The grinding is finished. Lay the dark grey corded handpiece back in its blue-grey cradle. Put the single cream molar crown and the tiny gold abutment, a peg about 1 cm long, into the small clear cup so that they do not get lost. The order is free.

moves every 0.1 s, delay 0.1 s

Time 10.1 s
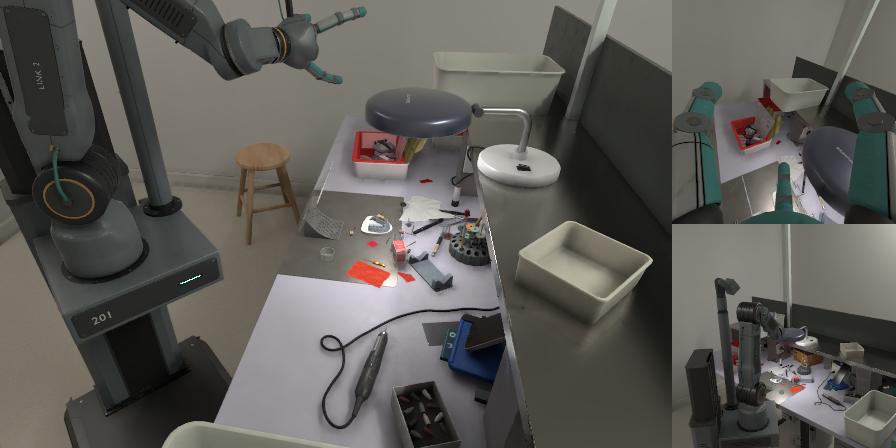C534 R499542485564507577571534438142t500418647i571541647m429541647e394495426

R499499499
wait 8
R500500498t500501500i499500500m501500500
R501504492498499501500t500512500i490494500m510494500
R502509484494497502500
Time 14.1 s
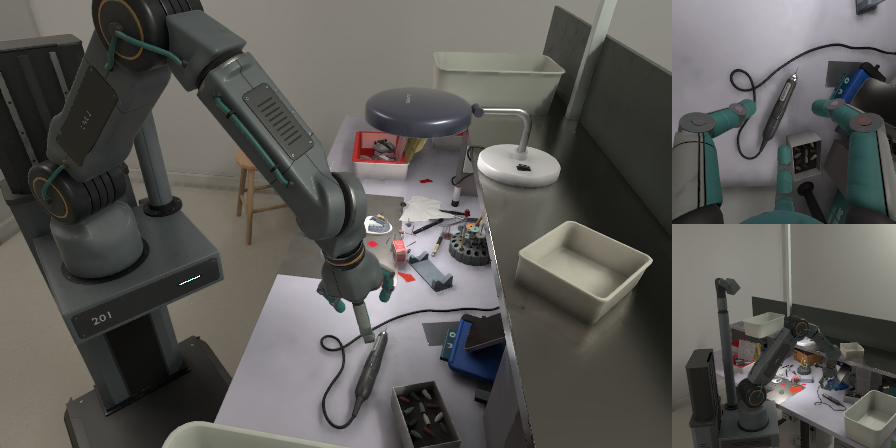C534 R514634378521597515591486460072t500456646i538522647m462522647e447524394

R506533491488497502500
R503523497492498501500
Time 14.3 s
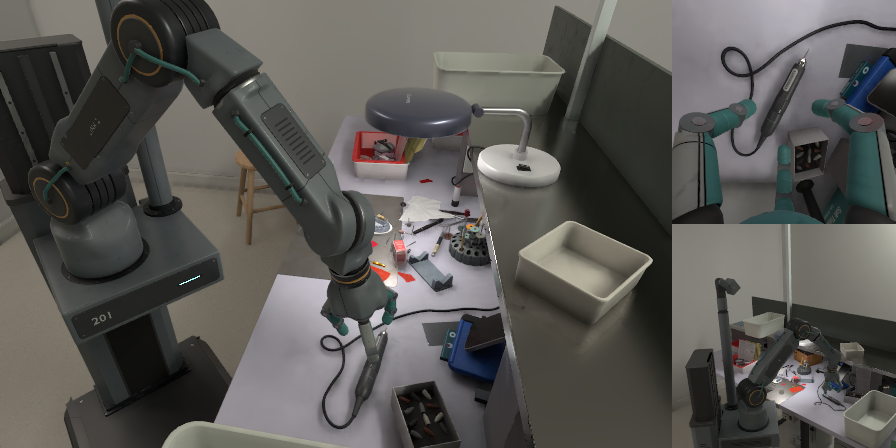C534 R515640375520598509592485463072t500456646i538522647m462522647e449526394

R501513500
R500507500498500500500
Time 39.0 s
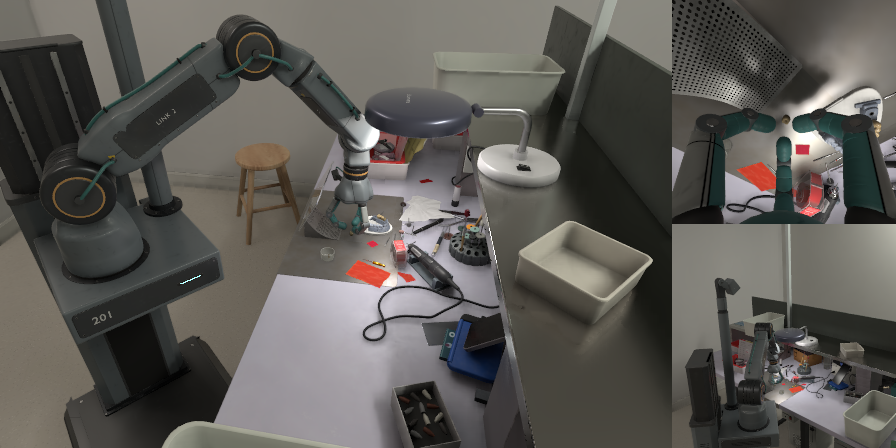C534 R511657480495600495600505502021t500481633i516510633m484509632e460542459

hold
hold
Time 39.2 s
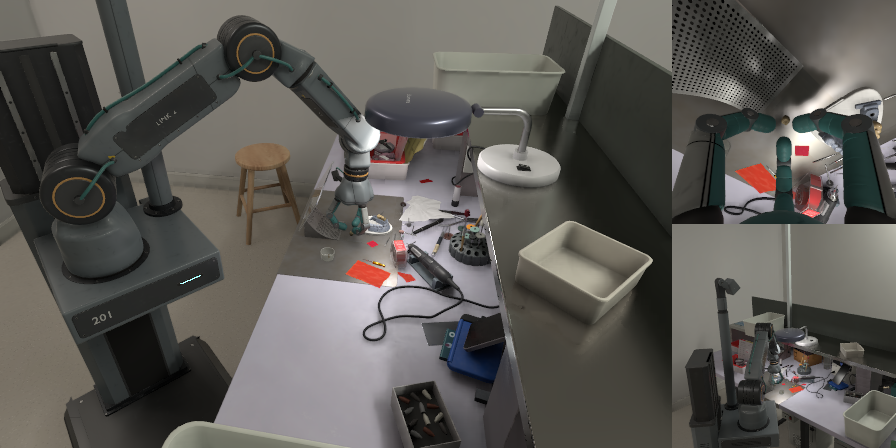C534 R511657480495600495600505502021t500481633i516510633m484509632e460542459

hold
R500503499
R500507499
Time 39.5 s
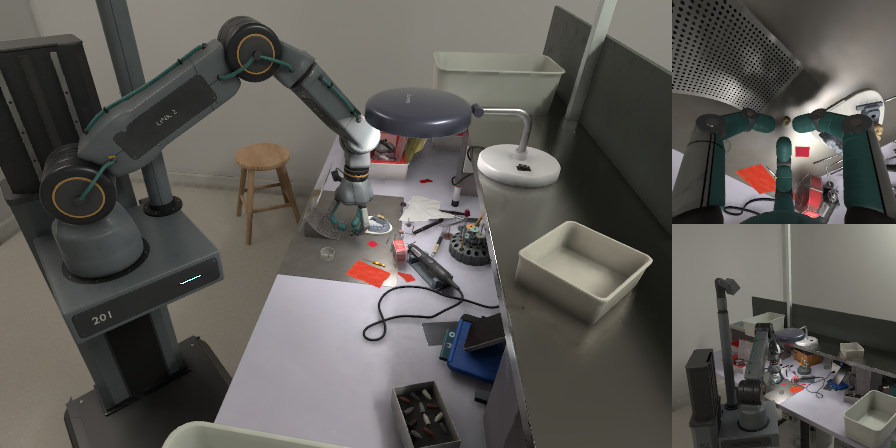C534 R511657480494600495600506503021t500481633i516510633m484509632e461542459

R500510499
R500509500
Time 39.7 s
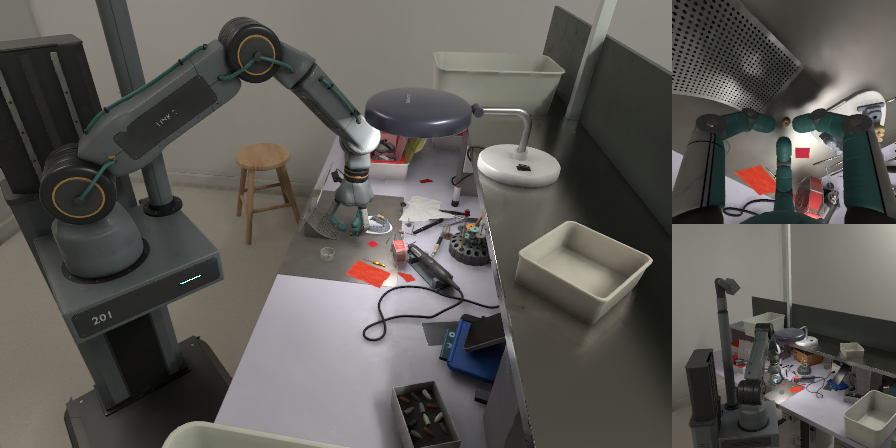C534 R511659480494600495600506503021t500481633i516510633m484509632e461543459

R499507500
R499505500
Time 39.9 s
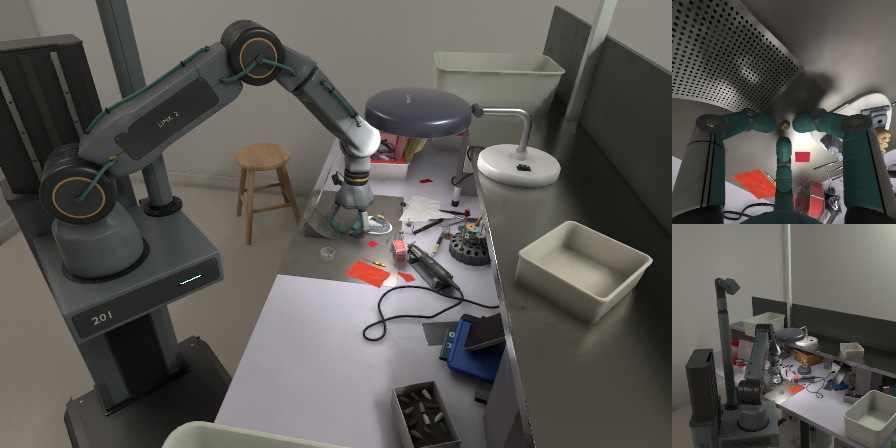C534 R511660480494600495600506503021t500481633i516510633m484509632e462544459

hold
hold
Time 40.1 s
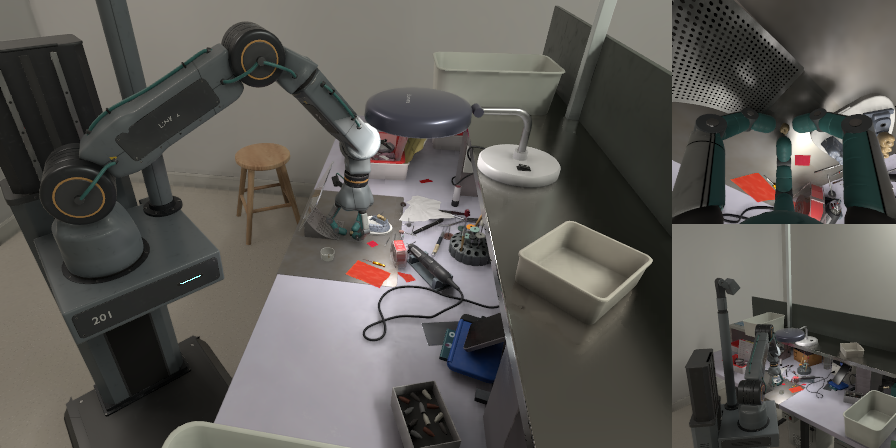C534 R511661480494600495600506503021t500481633i516510633m484509632e462545459

hold
Rt500505500i496497500m504498500
hold
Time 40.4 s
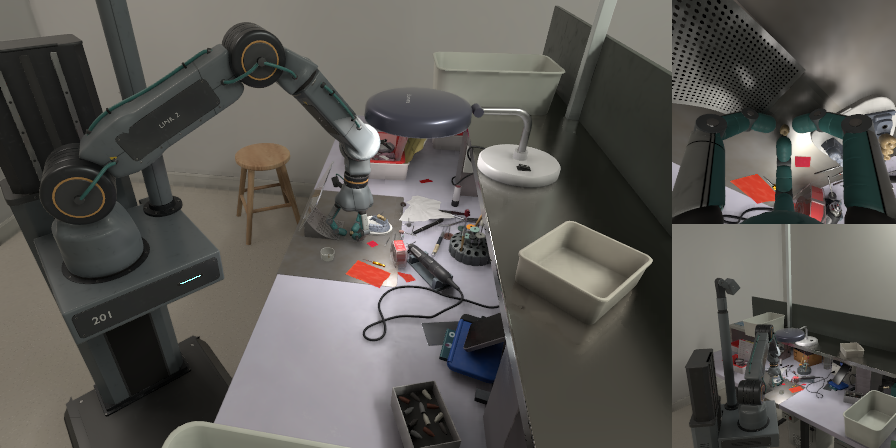C534 R511662480495600495600506503021t500481633i516510633m484509632e462545459

Rt500505500i496497500m504498500
Rt500505500i495497500m504497500
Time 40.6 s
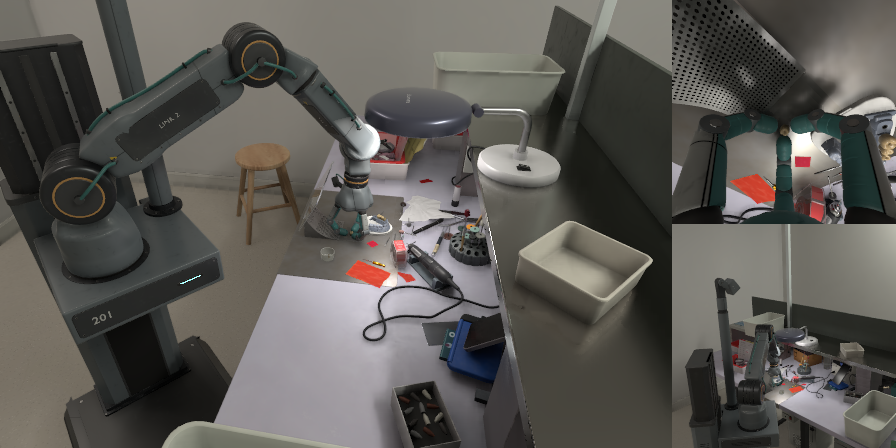C534 R511662480494600495600506503015t500485633i514508633m486508633e462545459

Rt500504500m504497500
Rt500505500i495497500m504497500
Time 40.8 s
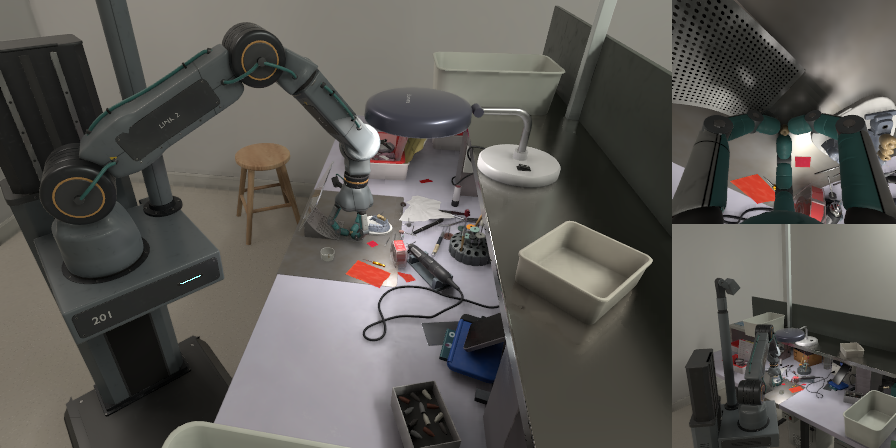C534 R511662480494600495600506503009t500488633i511506633m489506633e462545459

Rt500500499i499499499m501500499
Rt500502498i496498497m504498497
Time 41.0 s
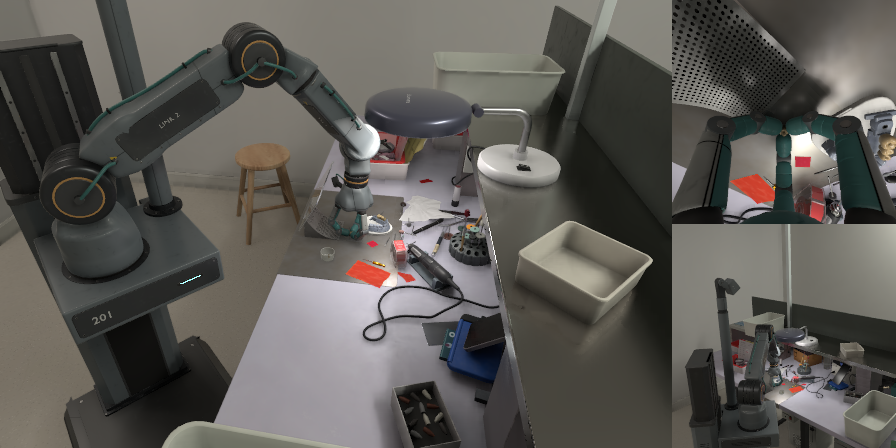C534 R511662480495600495600506503006t500489634i510505634m490506634e462545459

Rt500503497i495498496m505498496
hold
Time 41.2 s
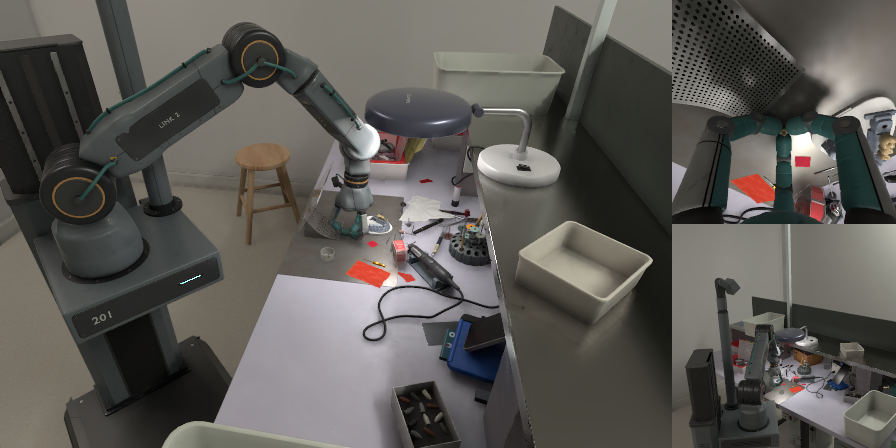C534 R511662480494600495600506503007t500489633i510505633m490506633e462545459

Ri496498497m504498497
Rt500502498
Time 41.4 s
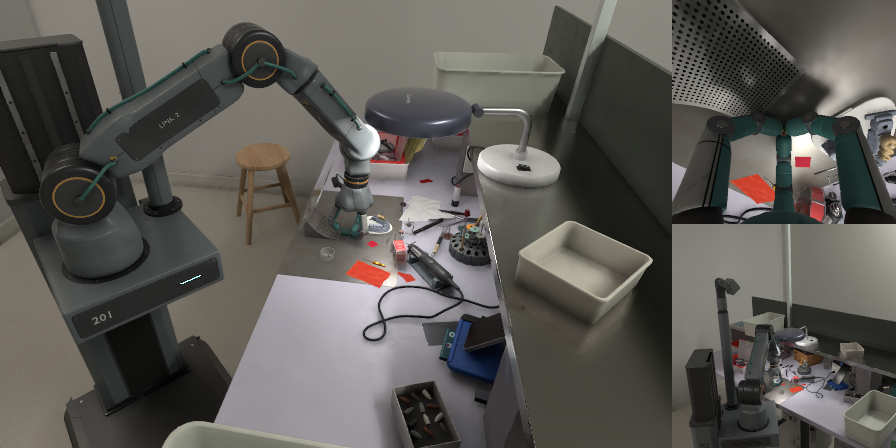C534 R511662480494600495600506503006t500489632i509506632m490505632e462545459

Ri497497497
hold
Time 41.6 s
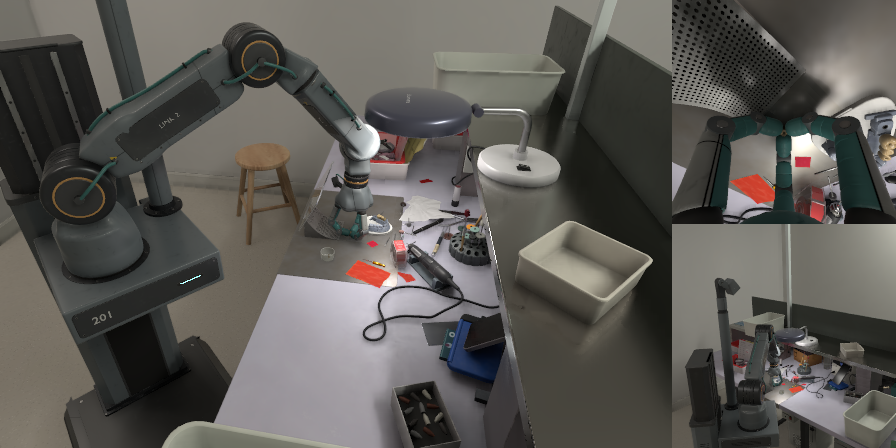C534 R511662480494600495600506503005t500490632i509506632m490505632e462545459

hold
R500498499499501500500
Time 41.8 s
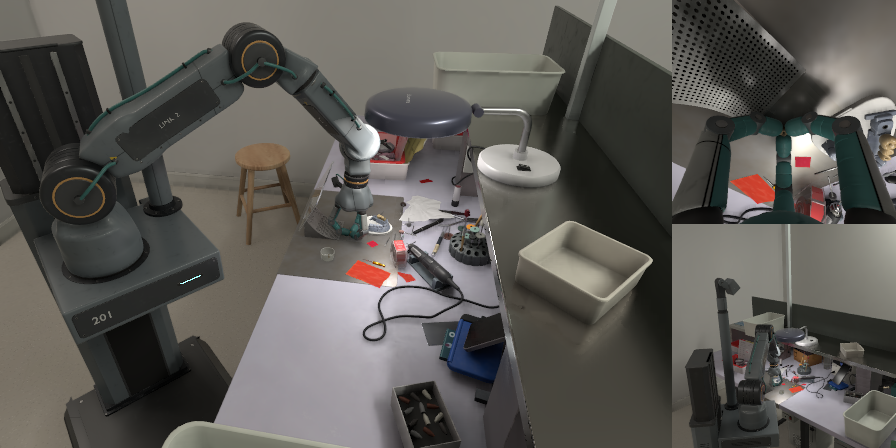C534 R511662480494600495600506503006t500489632i509505632m490505632e462545459

R500496499499503500500
R499495500498504499500
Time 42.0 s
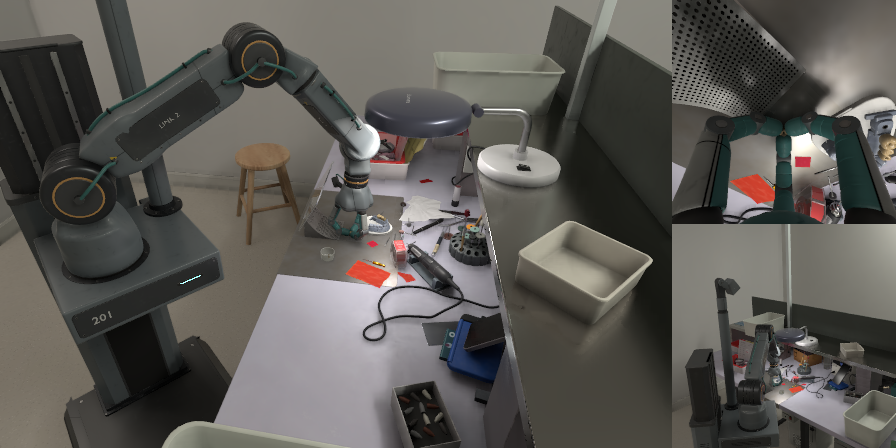C534 R511662480494600495600506502006t500489632i509505632m490505632e462545460

R499494500498504499500
R499493499497505500500
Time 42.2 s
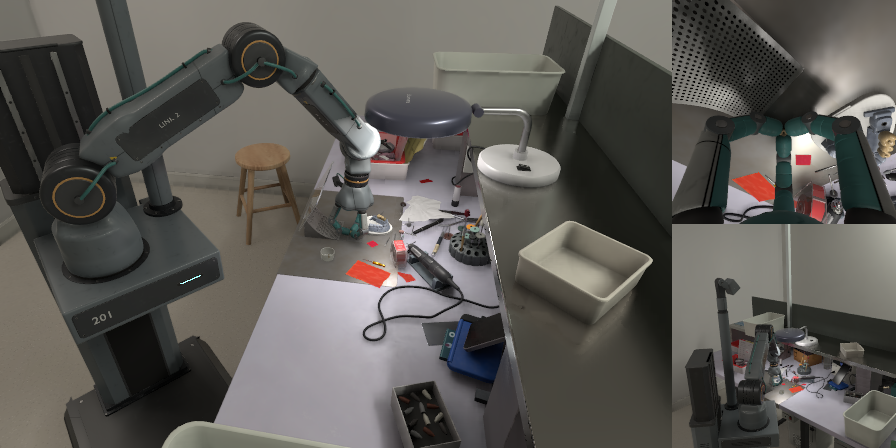C534 R511661480495600494600505499006t500489632i509505632m490505632e461544460

R500491499496507500500
R501489498494511499500
